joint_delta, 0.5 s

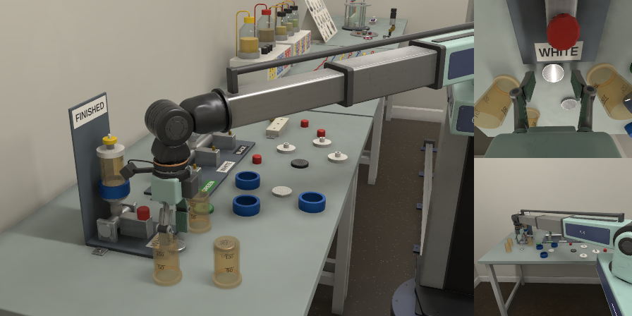R joints 43 86 222 243 0 -86 47, 722 -633 30, 0 0 -100, -100 1 0, 60. Torso joints 605. Base. Camera 1538 -229 560, -88 -30 -38, -32 95 0

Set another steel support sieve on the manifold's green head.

R500492500500500508500475
